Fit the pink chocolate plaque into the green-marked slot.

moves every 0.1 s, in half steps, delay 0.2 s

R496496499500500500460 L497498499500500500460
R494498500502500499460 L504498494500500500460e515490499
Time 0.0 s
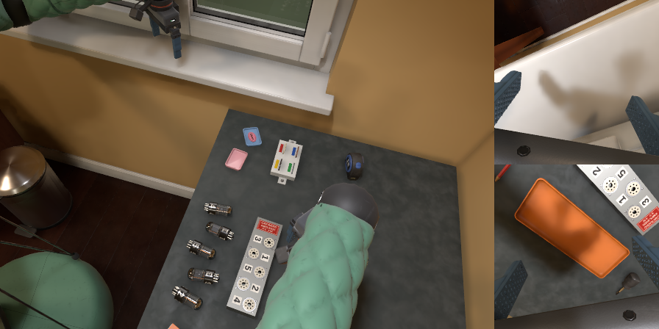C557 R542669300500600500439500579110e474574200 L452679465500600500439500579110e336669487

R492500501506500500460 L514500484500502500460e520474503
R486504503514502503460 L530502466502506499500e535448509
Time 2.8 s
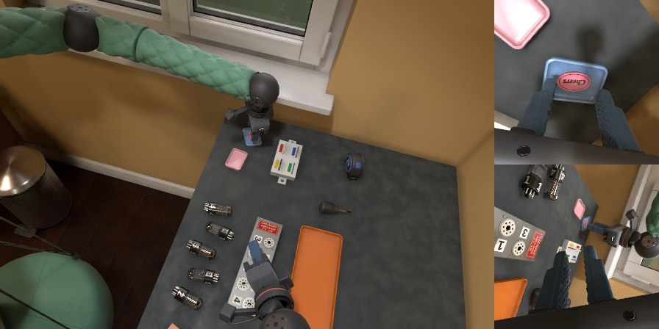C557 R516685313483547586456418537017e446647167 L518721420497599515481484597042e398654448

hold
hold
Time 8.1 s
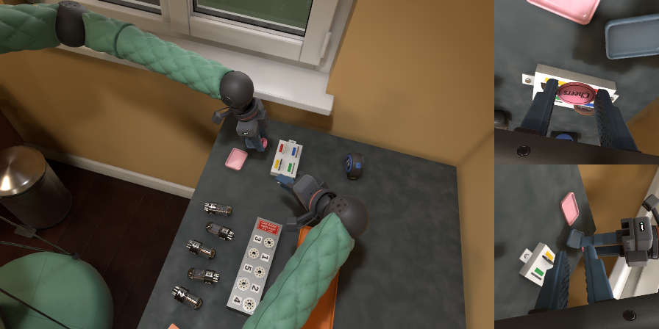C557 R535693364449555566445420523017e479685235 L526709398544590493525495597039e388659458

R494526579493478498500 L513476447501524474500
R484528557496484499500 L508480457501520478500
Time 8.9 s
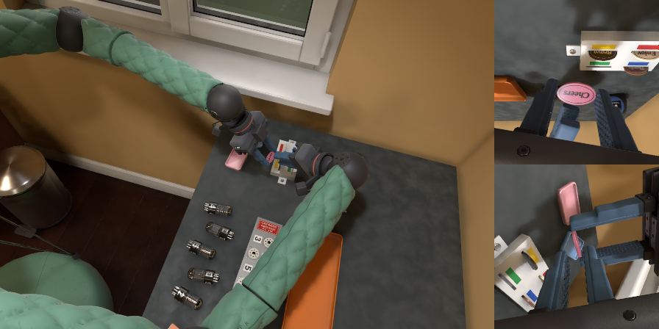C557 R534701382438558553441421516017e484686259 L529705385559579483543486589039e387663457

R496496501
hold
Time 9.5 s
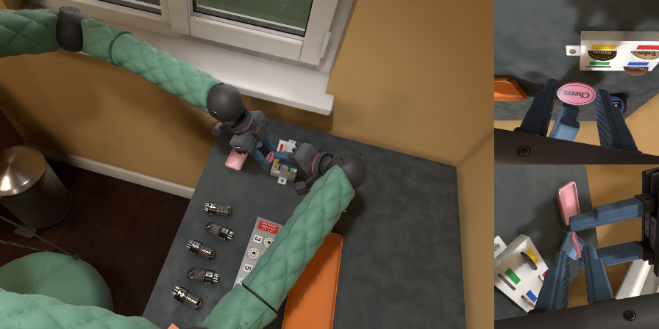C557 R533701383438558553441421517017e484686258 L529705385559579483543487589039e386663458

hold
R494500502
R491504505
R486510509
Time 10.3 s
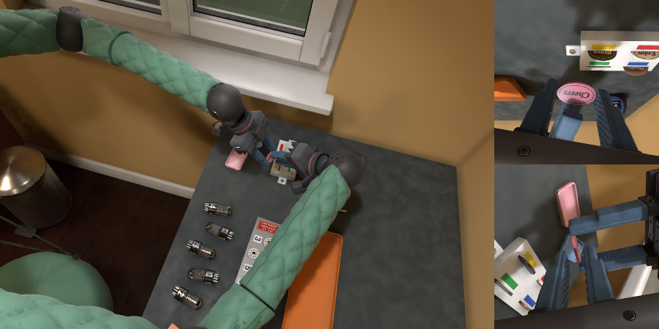C557 R531703384438558553441421517017e483687259 L529705385559579483543487589039e386663458

hold
R497496499500500500494
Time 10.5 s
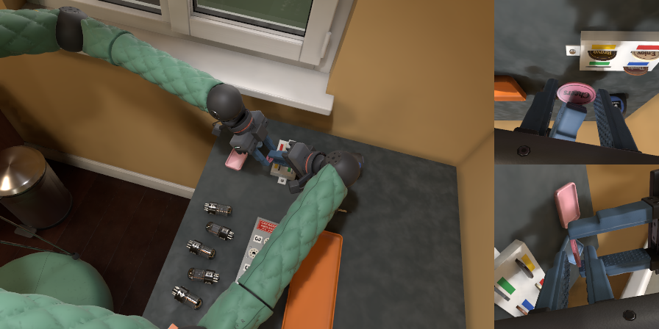C557 R530704385438558553441421517017e483688259 L529705385559579483543487589039e386663458

hold
hold
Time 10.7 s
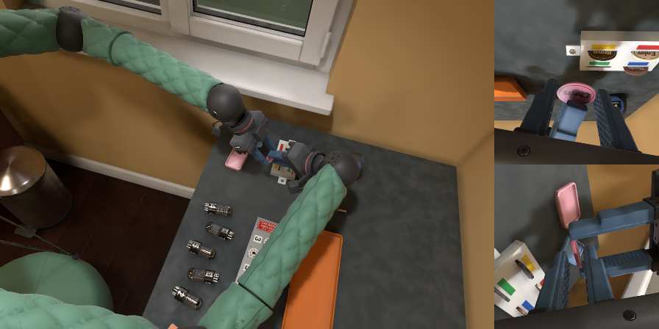C557 R530704385438558553441421517017e483688259 L529705385559579483543487589039e386663458

R498496501500500500497
hold
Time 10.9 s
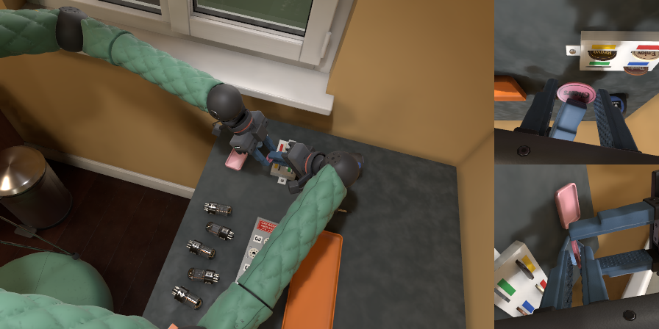C557 R530704385438558553441421517011e483688259 L529705385559579483543487589039e386663458

R496496501502500499497
hold
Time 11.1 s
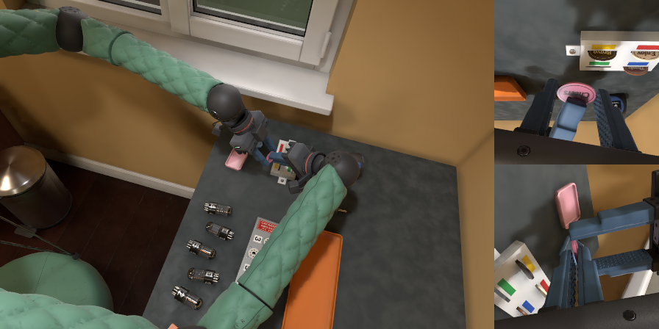C557 R530704385438557553441421517005e483688259 L529705385559579483543487589039e386663458

R496496499500500500500
L497496499500500500521
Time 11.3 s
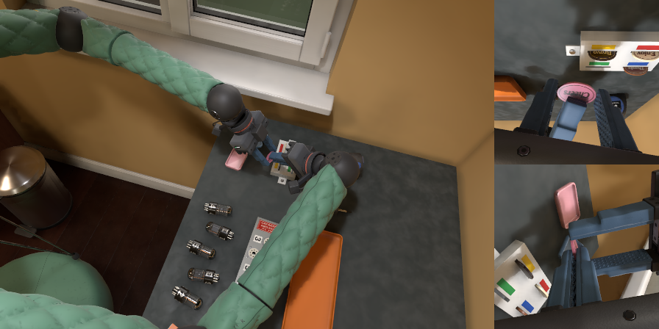C557 R530704385438557554441421516002e483688259 L529705385559579483543487589039e386663458

R498496501
R498496501500500500504
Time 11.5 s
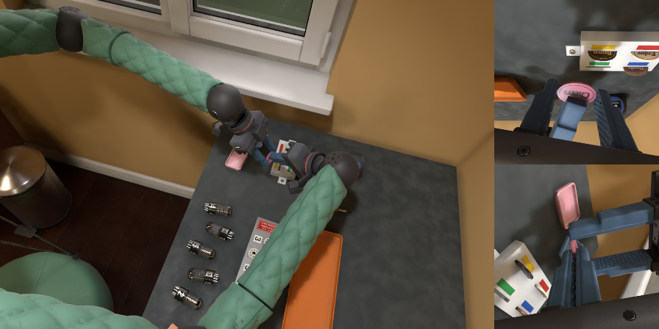C557 R530704385438557554441421516002e483689259 L529705385559579483543487589039e386663458

hold
hold
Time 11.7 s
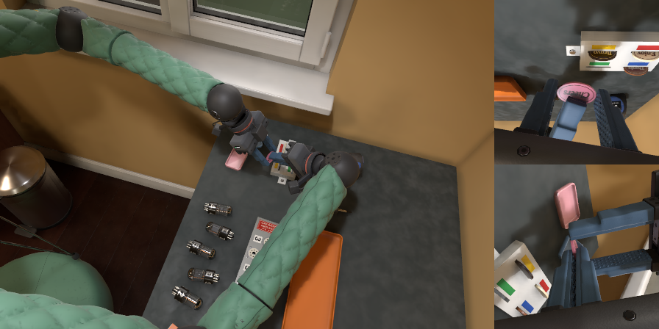C557 R530704385438557554441421516002e483688259 L529705385559579483543487589050e386663457

hold
L496494501
R501498502498500494500 L491486503
R508502504496500489500 L481474505
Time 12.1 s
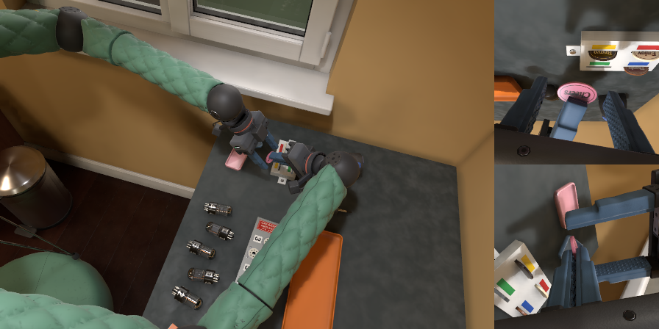C557 R530704385438557554441421516002e483688260 L529705385559579483543487589060e386663457

R517504507493500479500 L467456503
R524508508489498470500 L456440501e487480522
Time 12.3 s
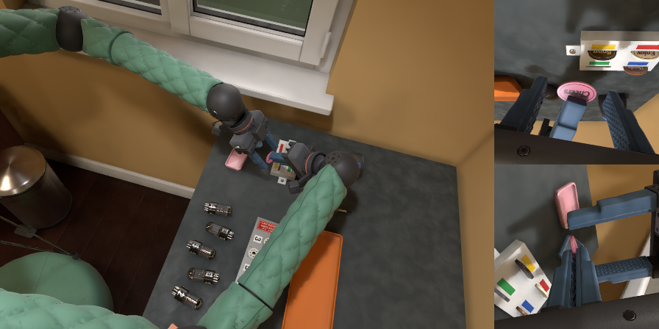C557 R531704386439559553439422517002e483688260 L528704386559579483543487589060e385662459

R527508511485498465500 L450432492e489472523
R529508511485498463500 L452434483498498501500
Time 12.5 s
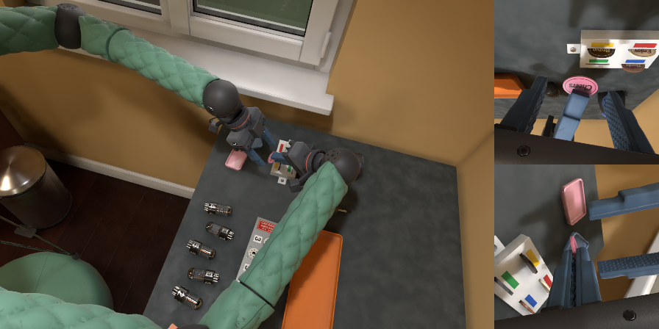C557 R533705386444565551433428519002e485685261 L525699386559579484543487589060e383660462

R532510512486500462500 L462450482
R534508511486500462500 L476466485
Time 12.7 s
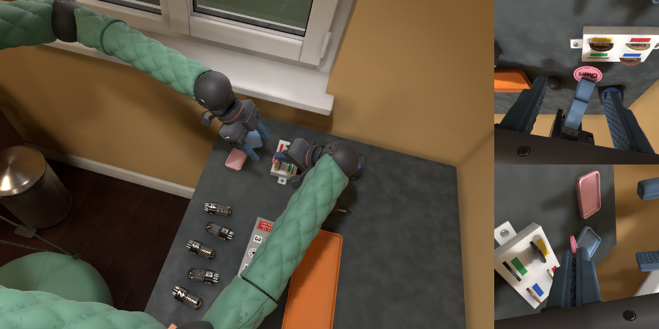C557 R535706387450572548427435521002e486684261 L521694386559579483543487589060e382658464

R533510509486498462500 L487482492
R531510508485498463500e514474522
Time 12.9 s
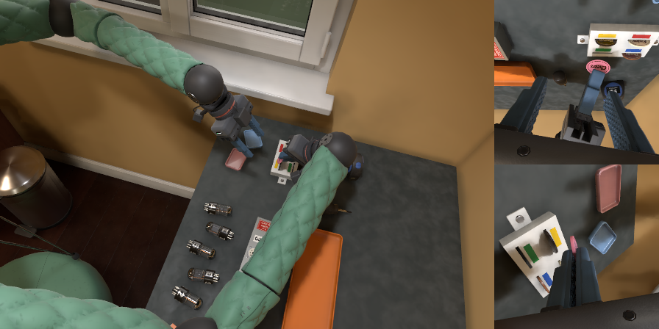C557 R539708388460580544419446524002e487681262 L517689384559579483542487590060e382656465

R524514506485498463500
R518516504486500462500
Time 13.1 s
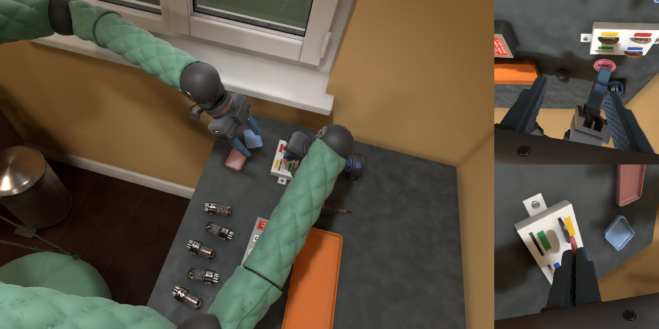C557 R543709389470587540413459525002e489679263 L516687383559579484542487590060e381656466

R511522500486498462500
R508522497488498466500
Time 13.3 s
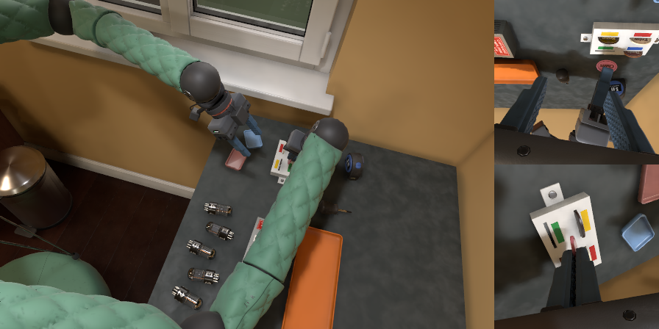C557 R546711390485593533407475527002e490676263 L516687383559579483542487590060e381656466

R504516499490500474500
R502510499494500483500
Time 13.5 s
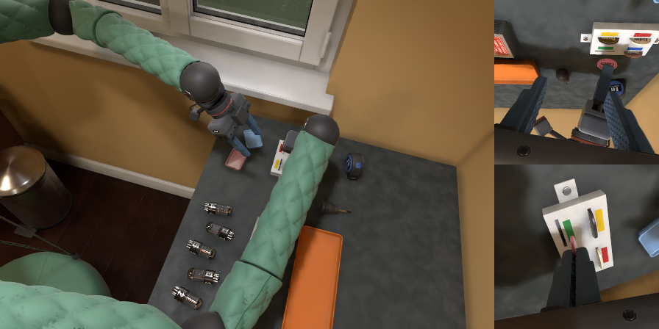C557 R547713390494595530405485527002e490675263 L516687383559579483542487590060e381656466

R500504500497500491500
hold
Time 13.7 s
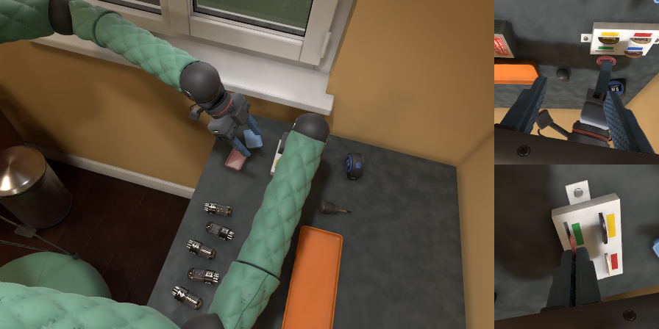C557 R548716390503596526404496527002e490675262 L516687383559579483542487590060e381656466

hold
hold
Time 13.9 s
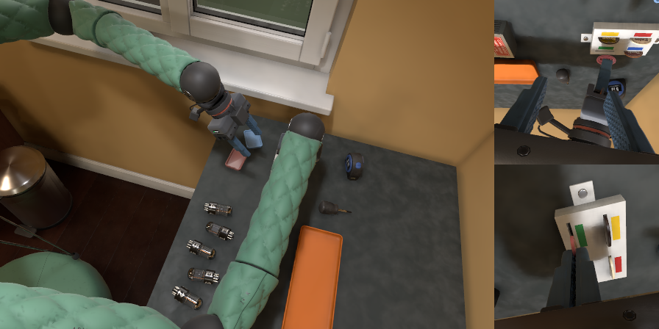C557 R548717390507597525404500527002e490675262 L516687383559579483542487590060e381656466

R497498499
R499502498
R499506498499500498500
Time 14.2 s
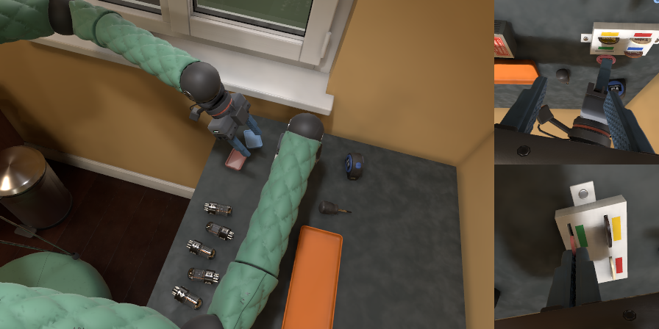C557 R548717390507597525404500527002e490675262 L516687383559579483542487590060e381656466

R499508498
R497508499
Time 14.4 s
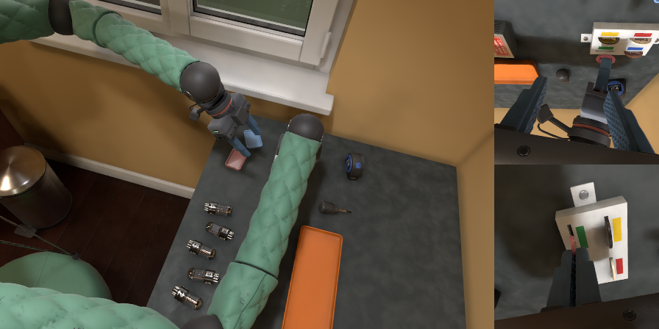C557 R548717390507597525404500527002e490675262 L516687383559579483542487590060e381656466

R497506499
R498508501
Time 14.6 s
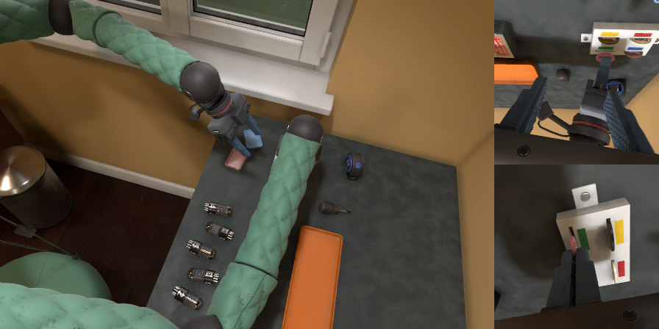C557 R549719389508597525404501527002e490676261 L516687383559579483542487590060e381656466

R498508501
R498508501
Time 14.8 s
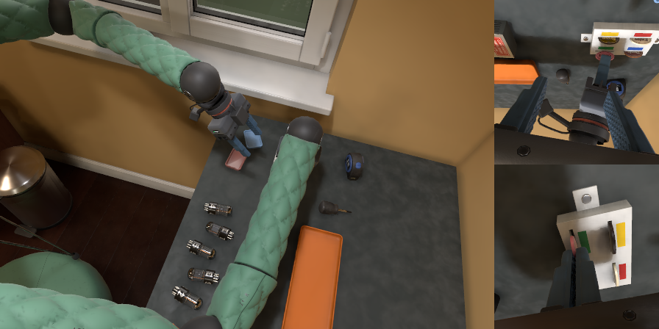C557 R549719389508597525404501527002e490676261 L516687383559579483542487590060e381656466

R497504499
hold
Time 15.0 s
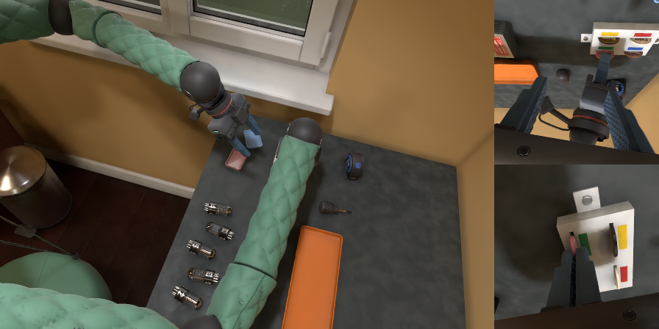C557 R549721390508597525404501527002e490676262 L516687383559579483542487590060e381656466

hold
R496496501
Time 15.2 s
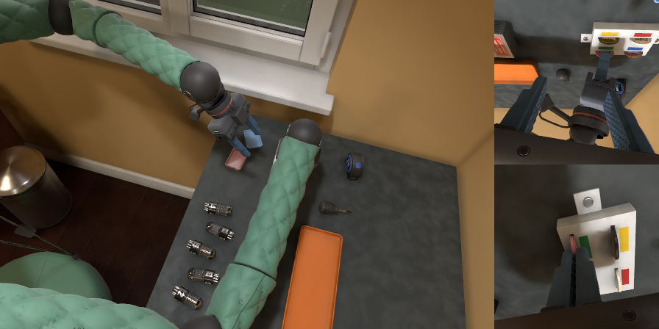C557 R549722389508597525404501527002e490677261 L516687383559579483542487590060e381656466

hold
R498496501500500500516
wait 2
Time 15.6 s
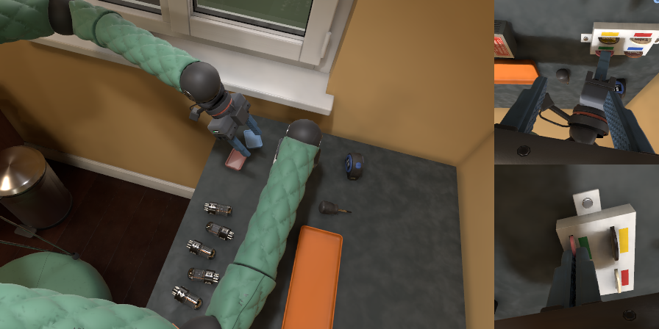C557 R549722390508597525404501527002e490677262 L516687383559579483542487590060e381656466

hold
R496494499500500500522
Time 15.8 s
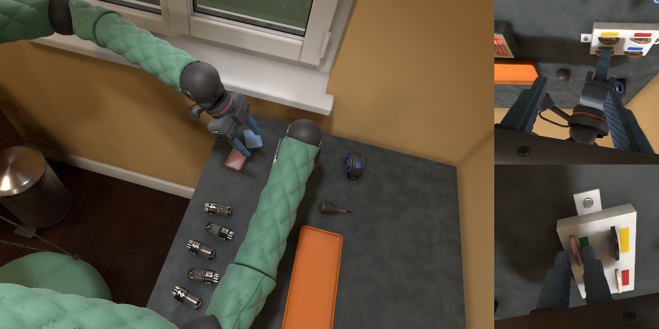C557 R549722389508597525404501527018e490677262 L516687383559579483542487590060e381656466

R496486499
R497474499
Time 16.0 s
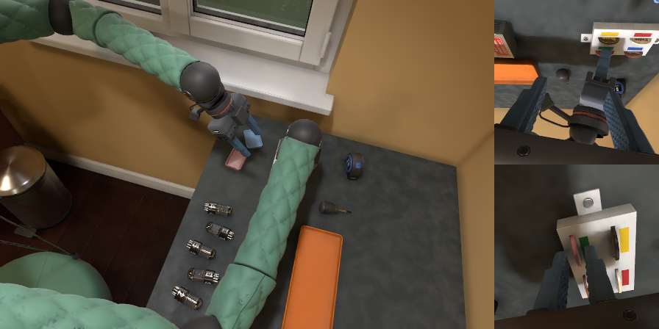C557 R549722389508597525404501527029e490677262 L516687383559579483542487590060e381656466

R497450497
R496426495
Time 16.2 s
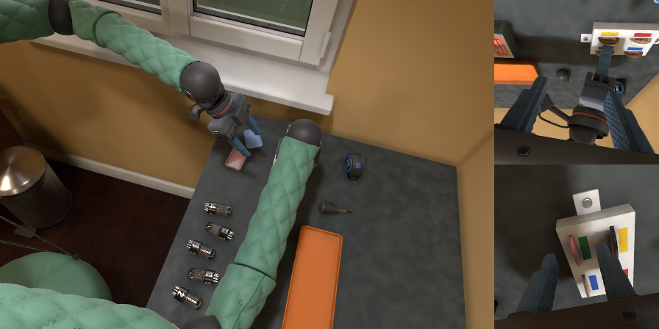C557 R549721389508597525404501527040e490677261 L516687383559579483542487590060e381656466

R495406493
R494404489e517464505 L496496501
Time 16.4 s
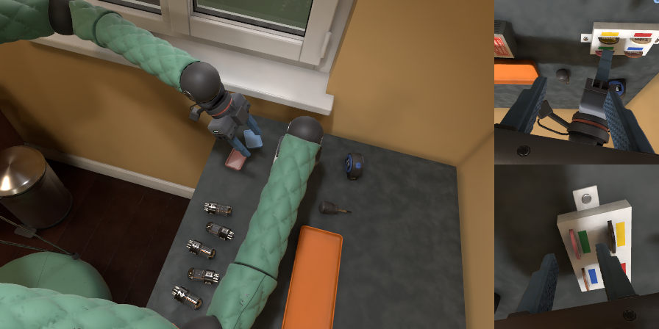C557 R549717389508597525404501527040e490675261 L516687383559579483542487590060e381656466

R497420491
R498444494
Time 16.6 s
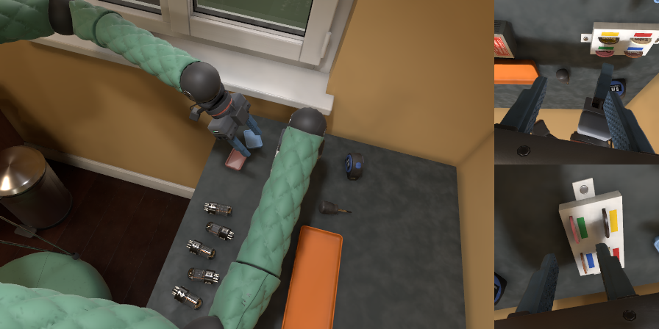C557 R548706388508597525404501527040e492670260 L516687383559579483542487590060e381656466

R495474498500498500500
hold
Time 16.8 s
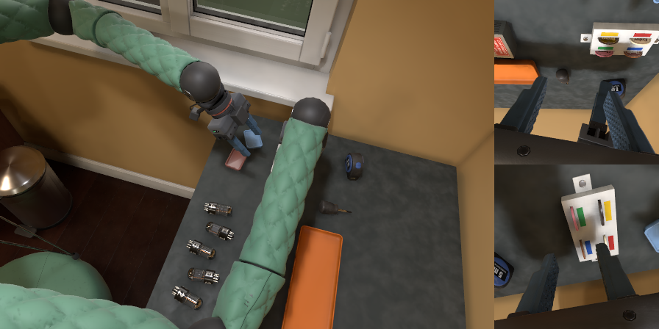C557 R548699387508597525404501527040e494668259 L516687383559579483542487590060e381656466

hold
hold
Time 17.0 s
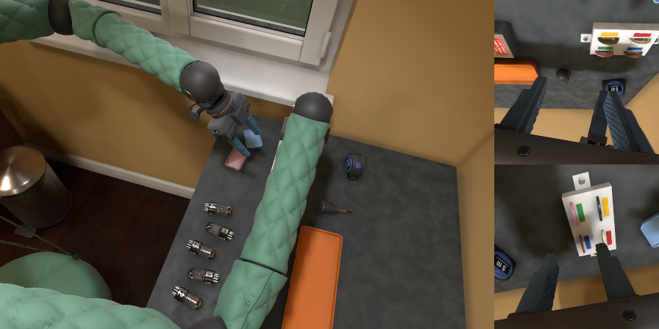C557 R548697387508597525404501527040e494667259 L516687383559579483542487590060e381656466

hold
hold
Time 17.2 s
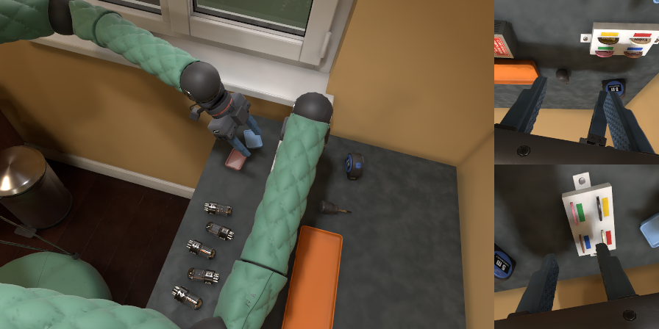C557 R548697387508597525404501527040e494667259 L516687383559579483542487590060e381656466

hold
hold
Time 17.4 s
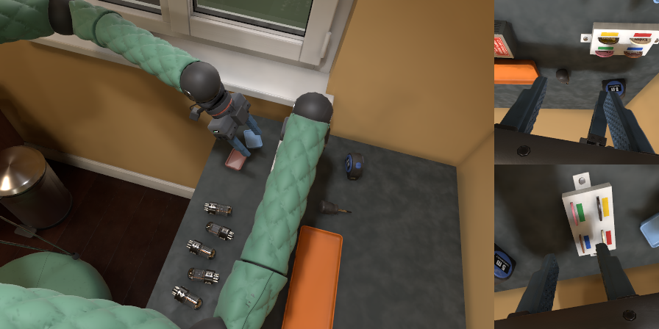C557 R548697387508597525404501527040e494667259 L516687383559579483542487590060e381656466

hold
hold
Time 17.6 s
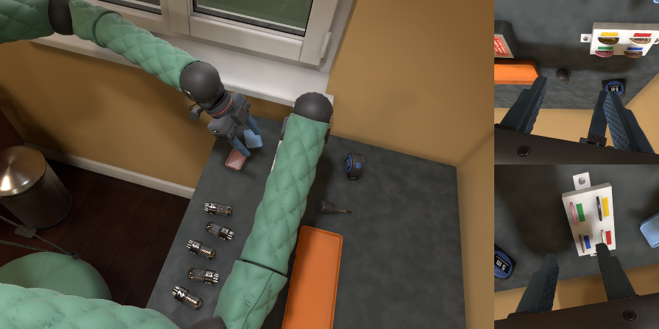C557 R548697387508597525404501527040e494667259 L516687383559579483542487590060e381656466

hold
